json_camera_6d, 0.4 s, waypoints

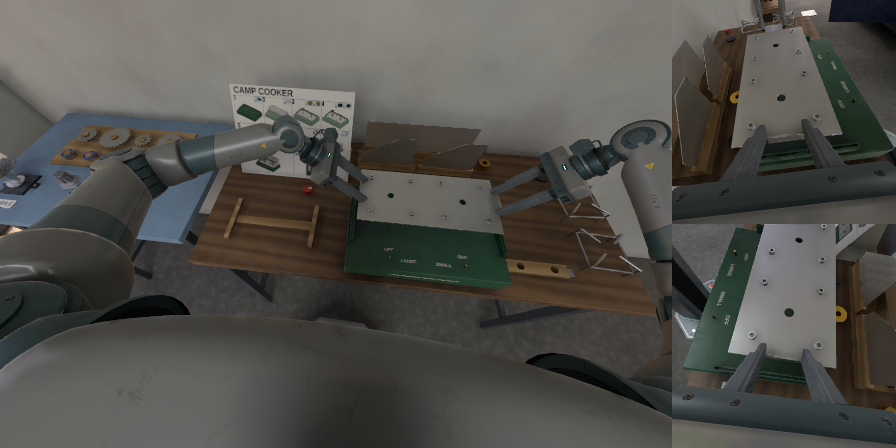R 462 -66 648, -53 37 76, 11 -86 49, 60. L 78 -105 675, 74 41 54, -12 86 -49, 60. Base. Head 8 60. Camera 691, 0 -50 -87
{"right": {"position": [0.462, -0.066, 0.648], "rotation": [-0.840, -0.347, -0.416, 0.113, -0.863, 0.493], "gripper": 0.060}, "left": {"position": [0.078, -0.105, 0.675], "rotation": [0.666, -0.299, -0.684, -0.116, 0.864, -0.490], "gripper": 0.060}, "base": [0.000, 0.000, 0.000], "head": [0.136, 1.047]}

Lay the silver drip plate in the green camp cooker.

{"right": {"position": [0.470, -0.066, 0.648], "rotation": [-0.844, -0.354, -0.403, 0.127, -0.862, 0.490], "gripper": 0.049}, "left": {"position": [0.086, -0.105, 0.675], "rotation": [0.662, -0.302, -0.686, -0.121, 0.861, -0.495], "gripper": 0.049}, "base": [0.000, 0.000, -0.001], "head": [0.136, 1.047]}
